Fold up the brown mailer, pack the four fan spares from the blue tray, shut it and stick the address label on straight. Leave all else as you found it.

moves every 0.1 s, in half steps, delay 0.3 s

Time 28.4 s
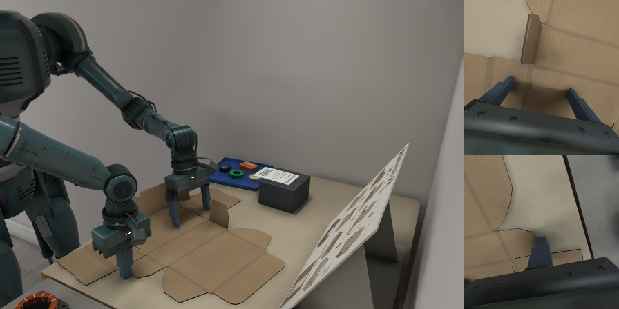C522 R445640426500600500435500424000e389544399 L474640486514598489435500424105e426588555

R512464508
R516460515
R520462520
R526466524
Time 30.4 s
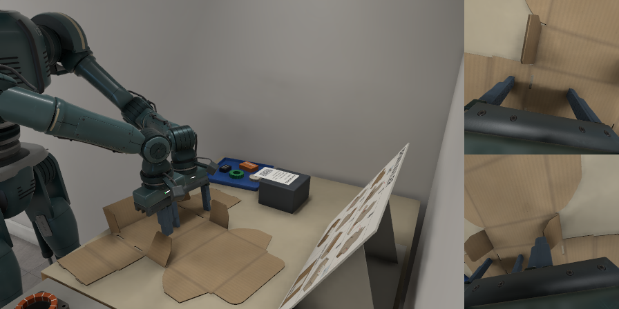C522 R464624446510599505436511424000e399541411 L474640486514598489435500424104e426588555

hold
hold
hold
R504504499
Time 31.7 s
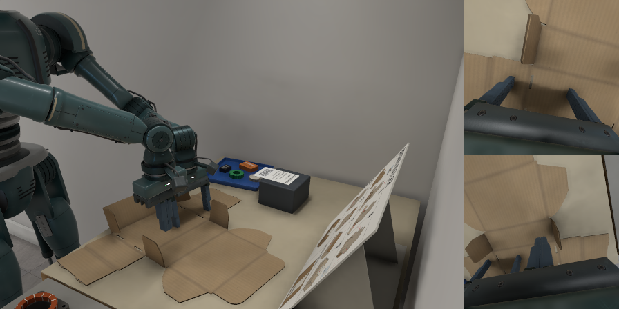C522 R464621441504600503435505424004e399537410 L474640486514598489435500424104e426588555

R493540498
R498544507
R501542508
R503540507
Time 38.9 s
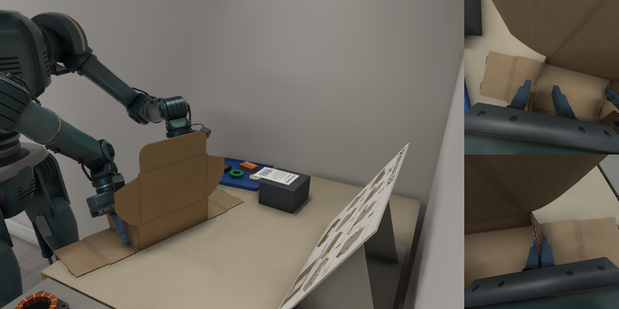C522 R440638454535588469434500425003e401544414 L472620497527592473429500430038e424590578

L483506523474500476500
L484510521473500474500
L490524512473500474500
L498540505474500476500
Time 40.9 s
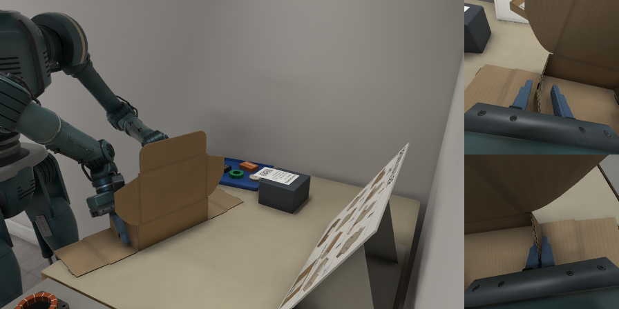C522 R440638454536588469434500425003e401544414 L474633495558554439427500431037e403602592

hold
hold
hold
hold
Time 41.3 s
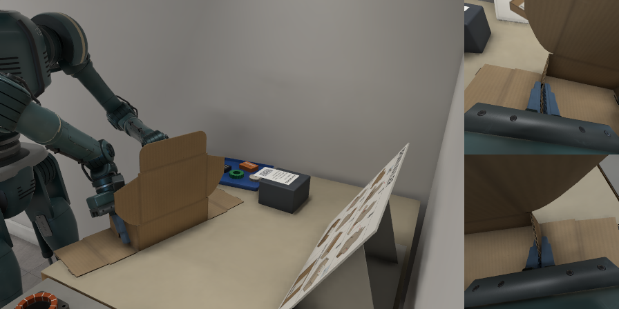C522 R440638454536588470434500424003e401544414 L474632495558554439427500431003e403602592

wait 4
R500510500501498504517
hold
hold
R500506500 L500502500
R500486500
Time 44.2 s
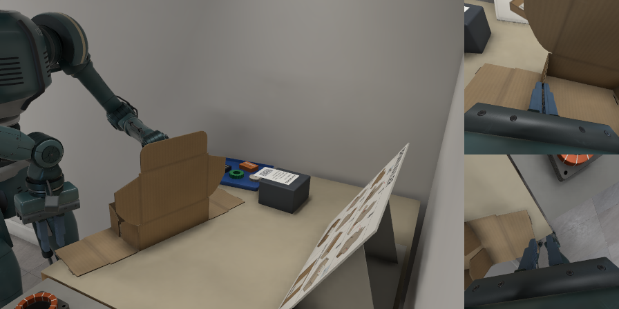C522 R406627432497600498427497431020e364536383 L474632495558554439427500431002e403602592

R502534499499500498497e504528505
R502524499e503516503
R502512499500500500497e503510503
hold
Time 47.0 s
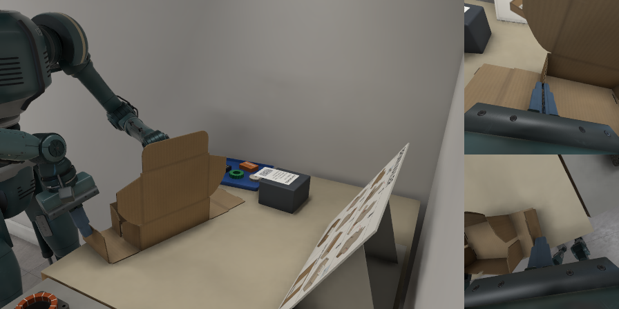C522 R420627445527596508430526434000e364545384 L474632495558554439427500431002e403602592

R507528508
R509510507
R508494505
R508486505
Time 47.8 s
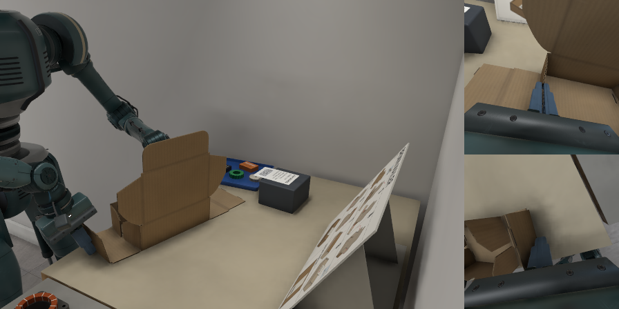C522 R421638445536592515433537436000e363551384 L475632496558554439427500431002e403601593

R524458523472504504500
R527456526468504506500
R531458531467502504500e591480555
R534466534469502503500e591480566
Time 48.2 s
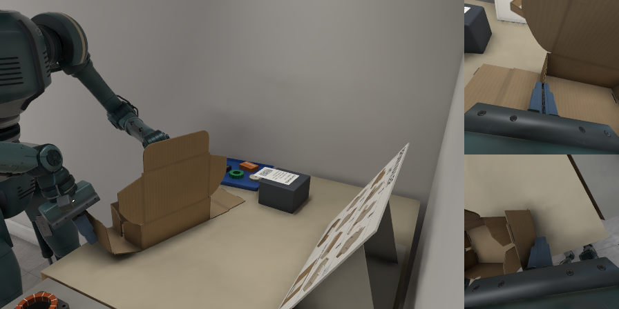C522 R423632446536593503431529434000e368549386 L475632496558554439427500431002e403601593

R537472535471502502500
R537478535471500502500
R536484533475500501500
R534490532481500501500
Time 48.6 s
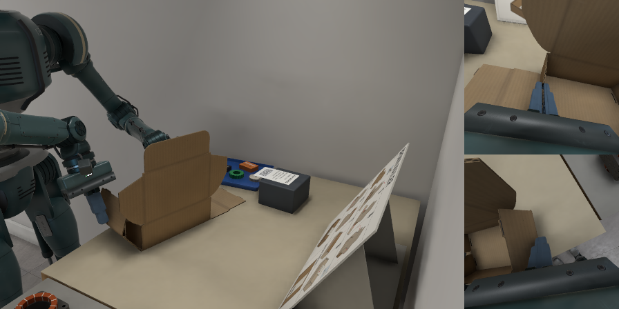C522 R428622452533592480428511431000e386545397 L475632496558554439427500431002e403601593

R520494520489500500500
hold
hold
hold
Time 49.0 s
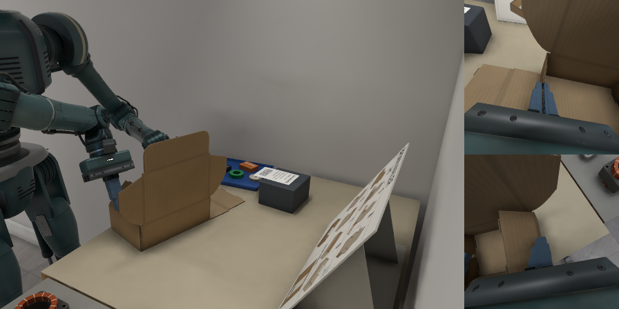C522 R436619459532587463428497431000e400544412 L475632496558554439427500431002e403602592

hold
R502502499500498496540
R504504499502498493540
R504506500502498493540
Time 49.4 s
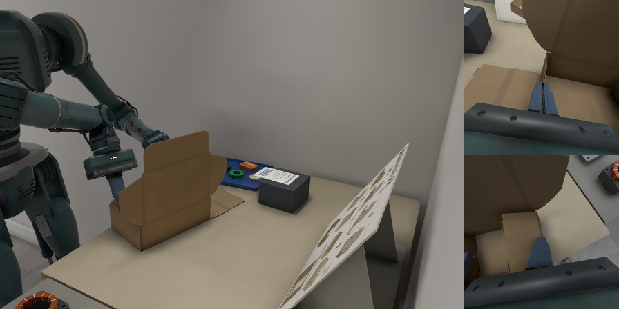C522 R437618460532587461428496431000e401544414 L475632496558554439427500431002e403602593

R506508498500498494538
R508518493498500494500
R511528489495500493500
R512534487493500494500
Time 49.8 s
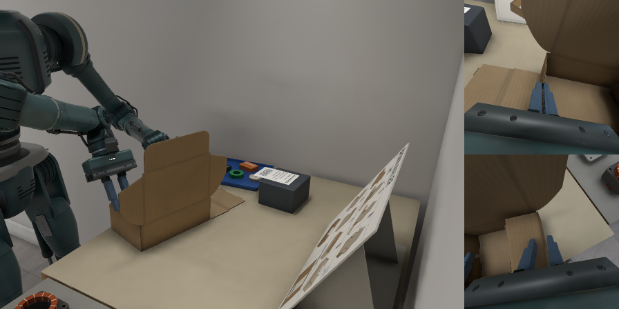C522 R437619460536585462428499430026e401544413 L475632496558554439427500431002e403602592

R511536485492500495500
R509538484493500494500
R506538487494500496500
R498550488
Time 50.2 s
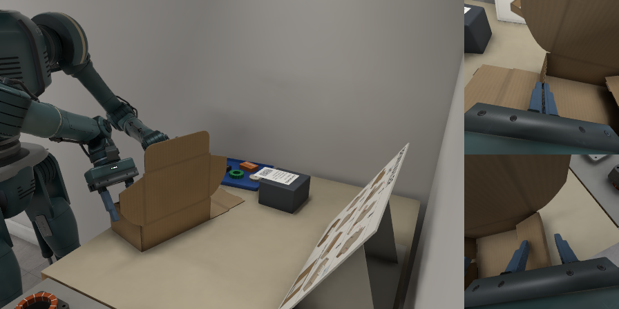C522 R439624458540582459429500430051e401547415 L474632495558554439428500431002e402602592

R500546494496500500500
R499528498
hold
hold
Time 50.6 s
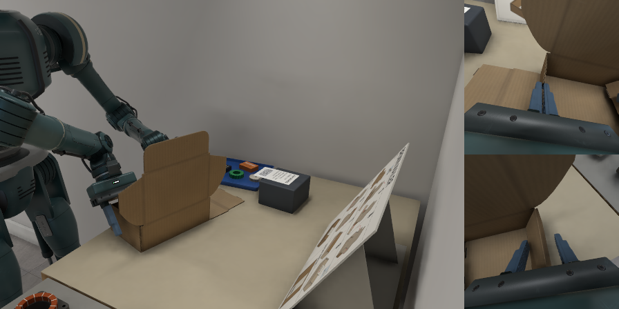C522 R441634457543579456429500430051e402553417 L474632495558554439428500431002e402602592

R499504498500502500460
R499504498500502500460
R499504498498500501460
R499504496498500501462
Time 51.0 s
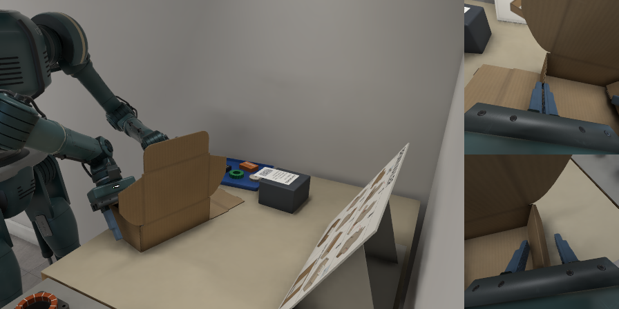C522 R441635457543579457429500430050e402554418 L474632495558553439428500431002e402602592

hold
hold
hold
hold
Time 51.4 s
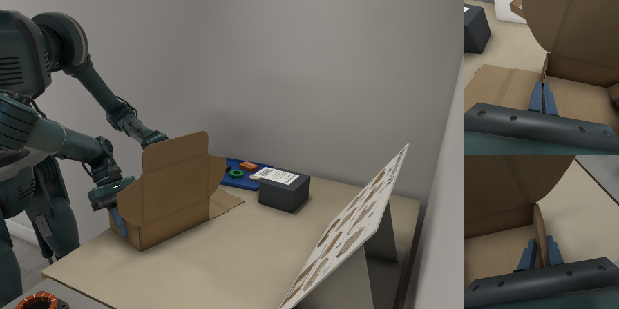C522 R441635457543579457429501430018e402554418 L474632495558553439428500431002e402602592

hold
hold
hold
hold
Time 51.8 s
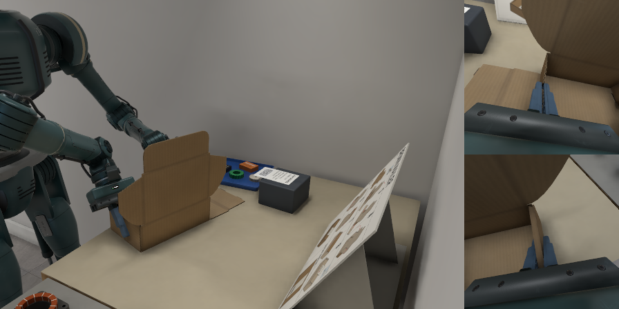C522 R440635456543579457429500430008e401554417 L474632495558554439428500431002e402602592

R502504499491502505509
R501506497487502511500
R499514498487502511509
R501524497492502507509
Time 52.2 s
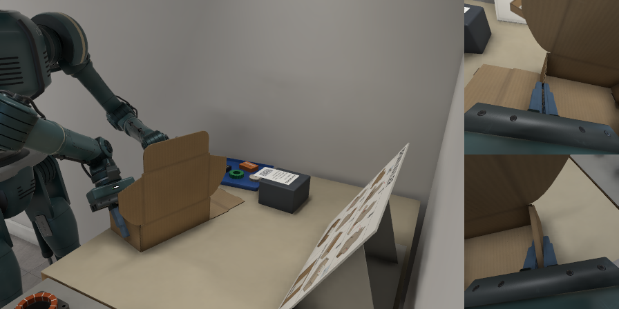C522 R440635456543579457429500430009e401554417 L474632495558554439428500431002e402602592

R502532499495502504509
R502536499494502502509
R502534499494500500509
hold
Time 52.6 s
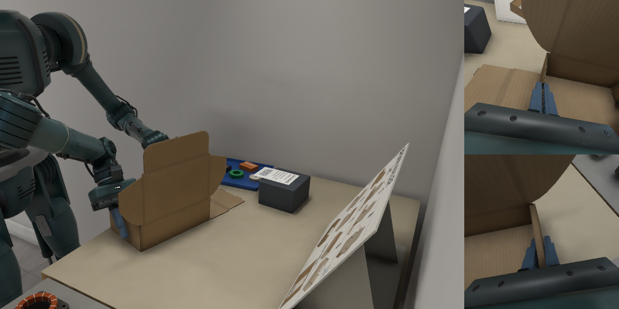C522 R440636456539579453429493430013e403554420 L474632495558554439428500431002e403602592

R503528497492500497509
R503524497
R505508496496502489500
R506494498503502484500
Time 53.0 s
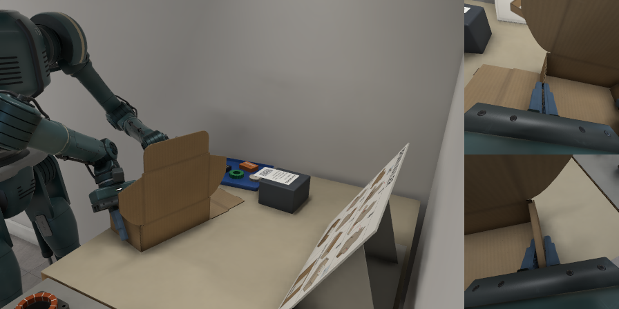C522 R440637457537581455429493430014e402555419 L474632495558554439428500431002e403602592

R506492498501502487500
hold
R502500499499500498497
R500500500498498501496
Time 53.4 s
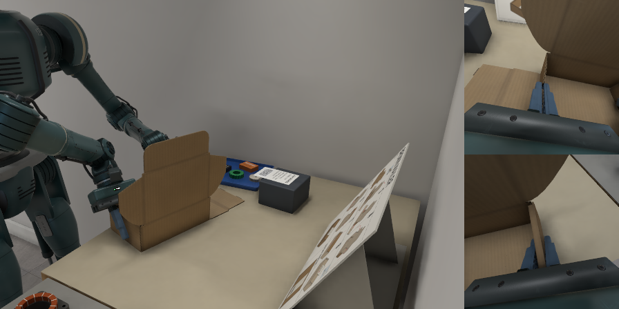C522 R440636457542580457428499430013e402554418 L474632495558554439428500431002e402602592

hold
R503500501499500498500
hold
hold
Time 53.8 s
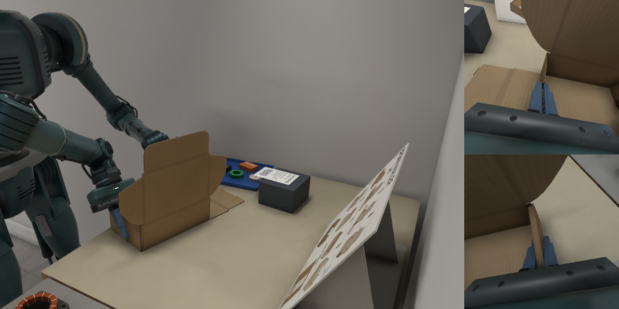C522 R440636456543579456429500430010e402554418 L474632495558554439428500431002e402602592

R502502499500500500495 L499502498501500502526
R502502499500500500495
R502502499500502500495
L502502499
hold
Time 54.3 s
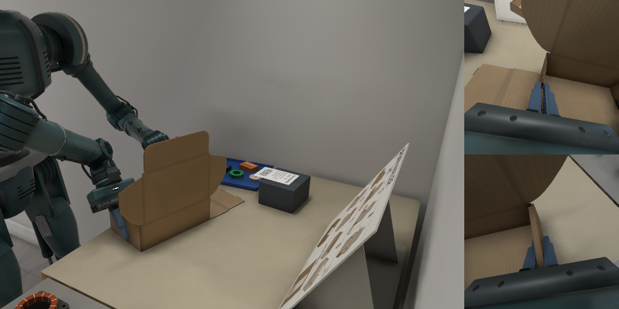C522 R441636456543579456429500430009e402554418 L474633495558554439428500431014e403602592

hold
R500502500500500500500 L501496502502500499500
L497472514509498507500
L490446525515498516500
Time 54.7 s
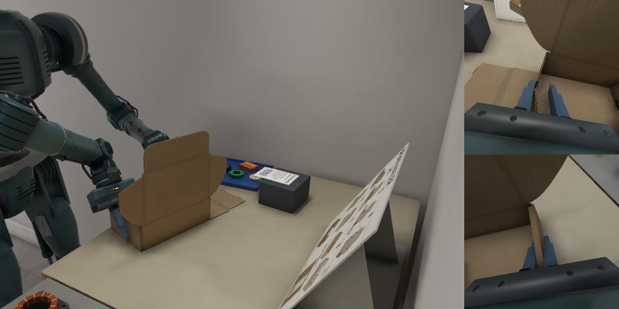C522 R441636456543579456429500430009e402554418 L474633495558554439427500431028e403602592

L486434531518498519500
L487438533520498520500
R500502496500498500500 L506462532521496522500
R498502490500496500500 L525488531524494523500
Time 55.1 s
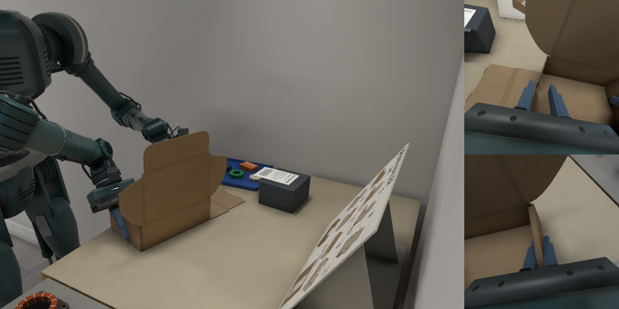C522 R441636456543579456429500430009e402554418 L473625499554563444428500430028e406599594

R499502485500494500500 L532500533524494525500
R496502484498494501500 L532500533524494525500
R496504484498496501500 L532500533524494525500
R497504486500494500500 L532500533524494525500
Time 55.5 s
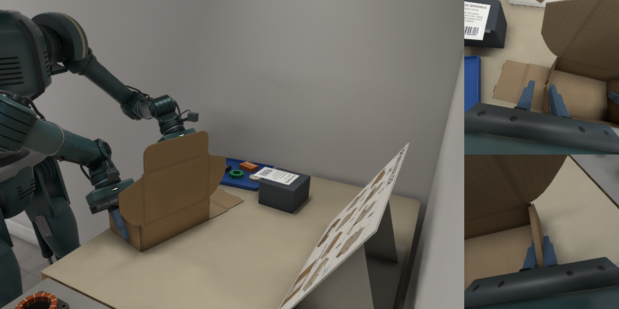C522 R440636455544579457430501428009e401554417 L475619506544580458431500428028e415592594

R496504484500494500500 L532498533523494526500
R496504484498494501500 L532498533524494525500
R496504484498494501500 L532498533524496525500
R498504484500496500500 L532498533524494525500
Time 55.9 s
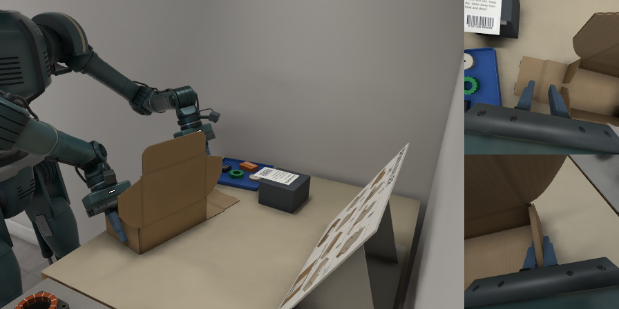C522 R440636452546579460434501425009e399552413 L483619515527594478435501424028e426585587

R498506484500496500500 L531496531524494525500
R496506484498494501500 L528502530522494524500
R496510489 L522540524514496514500
R498512494 L515576516
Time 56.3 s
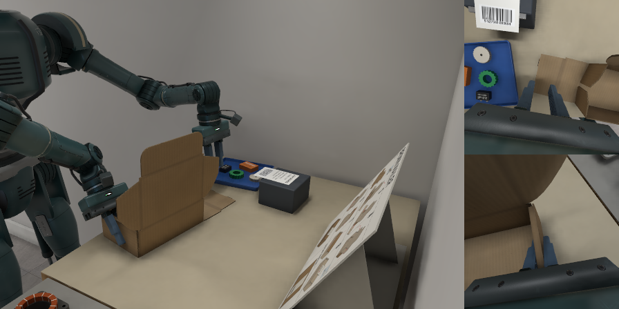C522 R439636450548579461436501423009e398551411 L489618521511599494437502422028e432579580

R499514496 L505562509
hold
hold
hold
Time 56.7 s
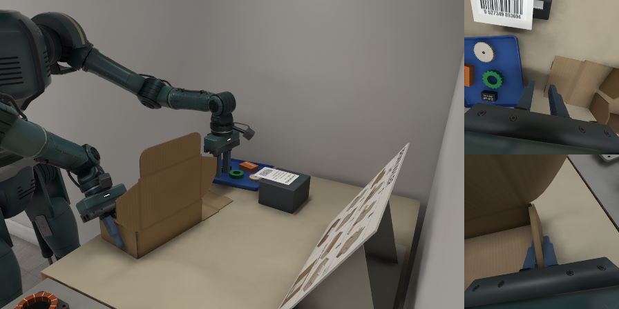C522 R439636449548579462438500422009e397551409 L493629526502600503439503421028e435577573

L500528496500500500472
L499552492
L499554492
L500542494
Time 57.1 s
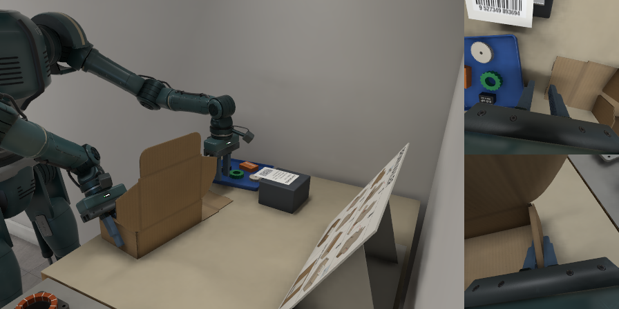C522 R439636449548579462438500422009e397551409 L493629526503600502439503421027e435577573

L499532498
L501524497
L502512499
hold
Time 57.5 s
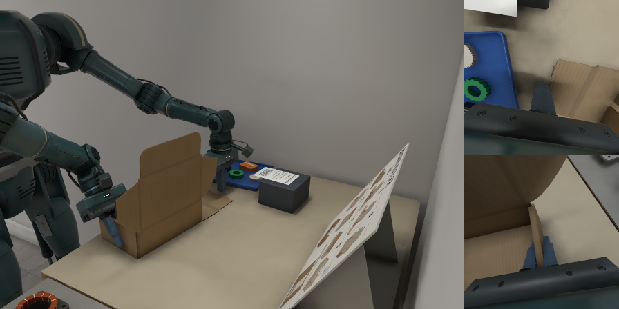C522 R439636449548579462438500422009e397551409 L492640525502600502439503421000e433580570

hold
L495502493
L489500489
L491498488498500501500
L496496495496500501500
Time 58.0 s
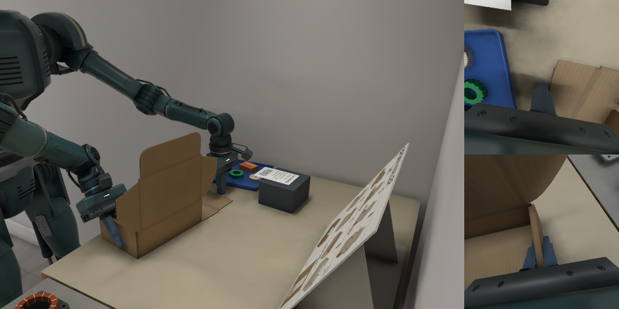C522 R439636449548579462438500422009e397551409 L492641525502600503439503421000e433581569

L498490494495500504500
L495482493495500504500
L492464486491502505500
L485450478486502508500
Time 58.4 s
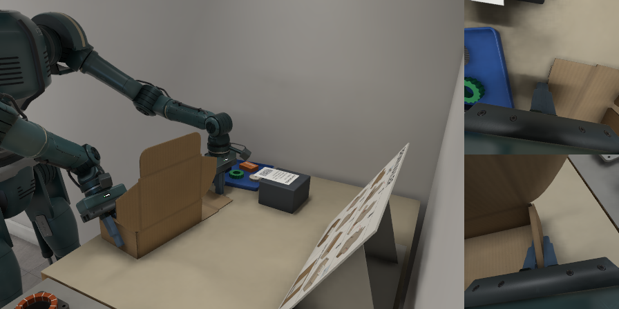C522 R439636449548579462438500421009e397551409 L491641524502600501439502421000e432581570

L477448466478500508500e501496521
L469458456472498506500
L461476446471498507500
L457494443472498506500
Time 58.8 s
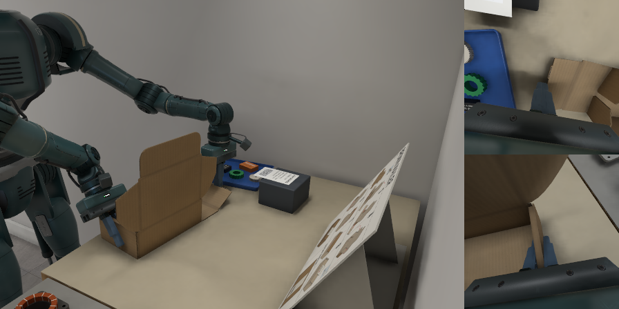C522 R439636449548579462438500421009e397550409 L489632522498600494438494421000e433580572

L473502463482500503500
hold
hold
hold
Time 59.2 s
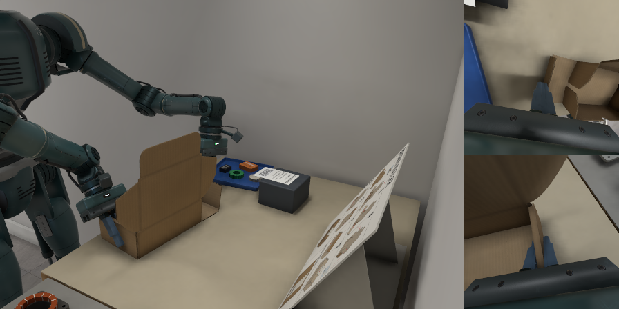C522 R439636448548579462438500422009e397551409 L481627511496596474440477424000e430584576

L503530501486498509500
L505556502476498516500
L502562499483500511500
L497550493493500505500
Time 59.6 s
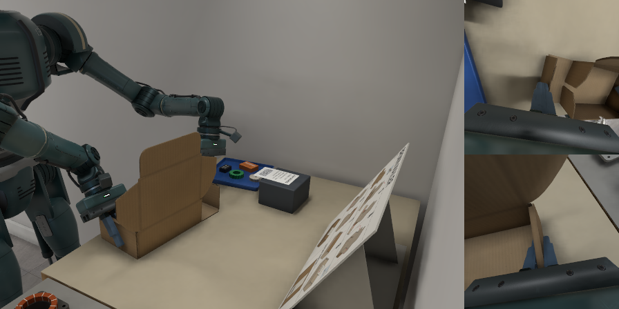C522 R439636448548579462438500422009e397551409 L481628511495596472440475424000e430584576

L495528493
L495510493
L497496493
L497488493
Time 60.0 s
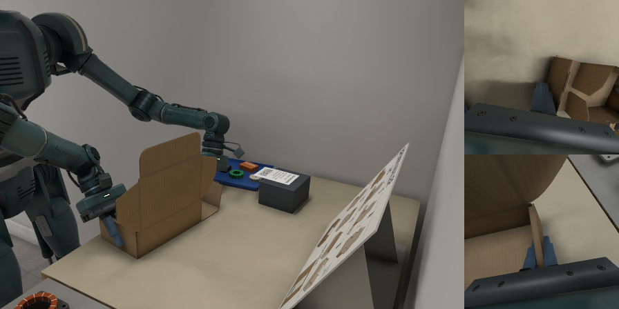C522 R439636448548579462438500422009e397551409 L481639511488592462443462427000e427588575

L495478493499498496500
L495472491497496493500
L491468486501496485500
L489464483505496479500
